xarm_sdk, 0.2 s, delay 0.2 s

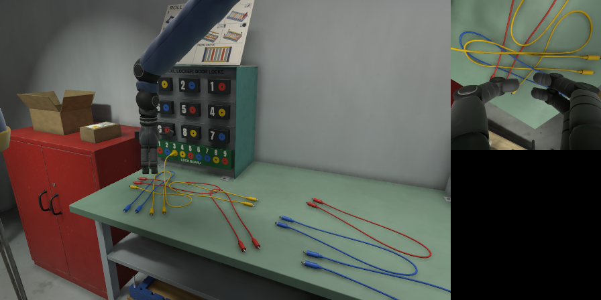R 667 23 87, 1 6 -100, -80 -60 -4, 22, tips 0 -23 159, 15 22 160, -15 21 160. Base. Camera -42 -608 464, 86 40 -31, 42 -91 1
arm.set_servo_cartesian([666.9, 23.3, 87.3, -177.6, 2.3, -53.2])
arm.set_gripper_position(122)
arm.move_thumb(0.0, -23.0, 158.7)
arm.move_index(15.2, 21.9, 160.2)
arm.move_middle(-15.2, 21.0, 159.7)
base.move(0.0, 0.0, 0.0)

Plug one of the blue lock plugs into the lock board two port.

arm.set_servo_cartesian([624.1, 3.0, 66.5, -180.6, 3.5, -12.3])
arm.move_thumb(0.0, -23.1, 159.2)
arm.move_index(15.2, 21.8, 160.3)
arm.move_middle(-15.2, 20.9, 159.8)
base.move(0.2, 0.0, 0.0)
